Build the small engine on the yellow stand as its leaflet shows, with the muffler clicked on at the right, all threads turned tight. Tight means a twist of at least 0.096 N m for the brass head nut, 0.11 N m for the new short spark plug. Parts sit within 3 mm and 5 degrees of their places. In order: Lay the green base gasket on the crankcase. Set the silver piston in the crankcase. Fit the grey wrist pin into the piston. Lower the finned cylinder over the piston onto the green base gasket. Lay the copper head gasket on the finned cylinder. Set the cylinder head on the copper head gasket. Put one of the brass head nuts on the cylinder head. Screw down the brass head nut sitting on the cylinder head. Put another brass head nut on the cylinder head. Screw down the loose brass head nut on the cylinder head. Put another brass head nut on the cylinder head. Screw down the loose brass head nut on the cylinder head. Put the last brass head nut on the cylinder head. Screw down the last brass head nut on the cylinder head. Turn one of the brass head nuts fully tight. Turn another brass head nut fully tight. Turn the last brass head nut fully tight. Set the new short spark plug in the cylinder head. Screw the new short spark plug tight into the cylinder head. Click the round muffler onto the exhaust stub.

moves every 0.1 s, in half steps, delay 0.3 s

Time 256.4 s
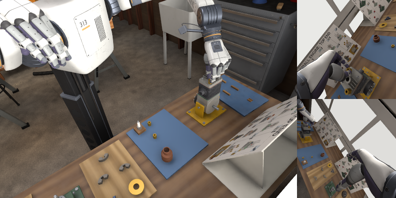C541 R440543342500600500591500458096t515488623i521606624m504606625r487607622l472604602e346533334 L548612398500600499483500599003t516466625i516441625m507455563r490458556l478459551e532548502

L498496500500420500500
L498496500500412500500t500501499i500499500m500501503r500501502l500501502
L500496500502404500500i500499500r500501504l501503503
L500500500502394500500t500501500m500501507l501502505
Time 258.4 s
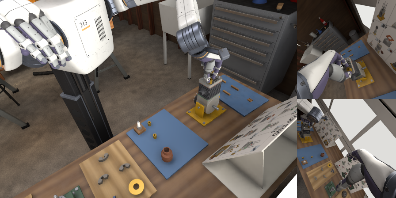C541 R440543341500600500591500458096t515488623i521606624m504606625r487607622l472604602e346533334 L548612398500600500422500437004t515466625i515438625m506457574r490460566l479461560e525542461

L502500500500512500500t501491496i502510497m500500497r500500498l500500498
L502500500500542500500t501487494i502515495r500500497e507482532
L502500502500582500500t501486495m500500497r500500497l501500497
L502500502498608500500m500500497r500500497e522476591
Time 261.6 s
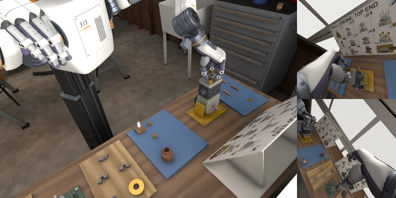C541 R440543342500600500591500458096t515488623i521606624m504606625r487607622l472604602e346533334 L548610398500600499401500513008t515470624i515436625m507457570r490460562l478460556e529537479

L498508500502434502500m500500502l501500501e483518444
L498504500502474502500
hold
Ll500501501
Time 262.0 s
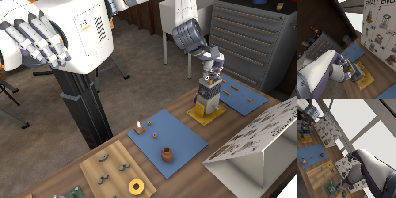C541 R440543341500600500591500458096t515488623i521606624m504606625r487607622l472604602e346533334 L548612398500600500419500441009t515471625i515436625m507457573r490460566l478460558e525541462

L500500500500500500500
L500500500t500497500i500499501
L500502500t500494500i500503501
L500504500500502500500t500494499i500504500
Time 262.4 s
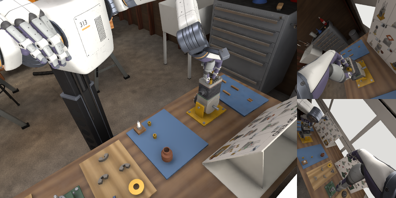C541 R440543342500600500591500458096t515488623i521606624m504606625r487607622l472604602e346533334 L548612398500600500422500437009t515471625i515436625m507457574r490460566l479461559e524541461

Lt500494500i500507500
L502502502500502500500t500495500i500502500
L502502500500504500500t500497499i501505499
L500502500500508500500t501491496i502510496m500500497r500500498l501500498
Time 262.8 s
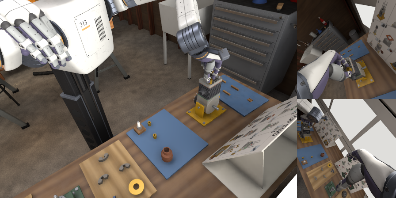C541 R440543341500600500591500458096t515488623i521606624m504606625r487607622l472604602e346533334 L548612398500600500422500437003t515465624i515438626m507457574r490460566l478461559e525541461

L500502500500536500500t501486494i502515494r500500497
L502500500500576500500m500500497r500500497l501500497
L502500502498604500500m500500497r500500497e522478587
L502500502498614500500m500500497r500500497l501500498
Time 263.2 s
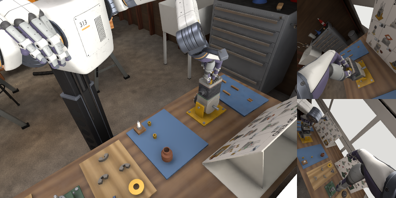C541 R440543341500600500591500458096t515488623i521606624m504606625r487607622l472604602e346533334 L548612398500600500416500446001t515464624i516440625m507457572r490460564l479461558e525540464

L502500500500614500500i502512496m500500497r500500497l500500498e517490600
L502500500500616500500
L502500500498608500500m500500497r500500497l500500498
L502500500498596502500e504506568
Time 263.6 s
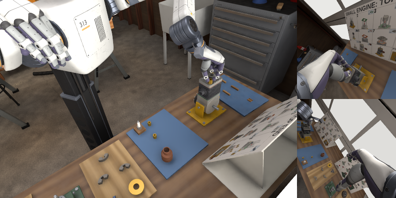C541 R440543342500600500591500458096t515488623i521606624m504606625r487607622l472604602e346533334 L548613398500600500401500510001t515465624i516441625m507456569r490460561l479461555e529537482

L502500500500588502500m500500497r500499498l500499498
L502500498498578500500e501508534
L504500498498574500500m500499498r500499499l500499499
L504498498498568502500
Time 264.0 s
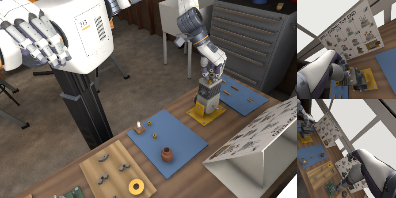C541 R440543342500600500591500458096t515488623i521606624m504606625r487607622l472604602e346533334 L548613398500600501439499579001t515465624i516441625m507456566r490460558l479461553e531539496

L504498498498552502500t502486496m500499498r499499499l500499499e510550516
L502500498498526502500
hold
L502498496500500500500t500485495r500499499l500499499
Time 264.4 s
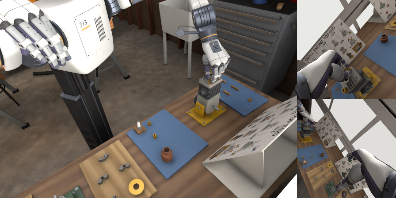C541 R440543342500600500591500458096t515488623i521606624m504606625r487607622l472604602e346533334 L548612398500600500481500598002t516465624i516441625m507455563r490459557l478459552e532546501

Lt500486495i502511496
L502498496500496500500t500493498i501505498
L502498496500492500500t500501500i500499500r500501501l500501501
L502496496500476500500t500502500i499497500
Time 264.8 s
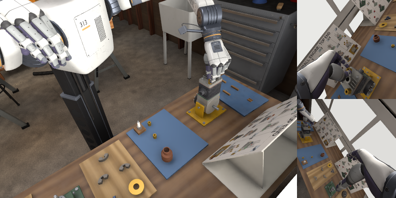C541 R440543342500600500591500458096t515488623i521606624m504606625r487607622l472604602e346533334 L548612398500600500484500599002t516465624i516441625m507455562r490458556l478458551e532547501

L500494498502450502500t500503500i499496500
L498494500502434502500i500498500e496478488
L498494500500424500500i500499500e500498484
L500498500500414500500m500501504r500500502l501500501
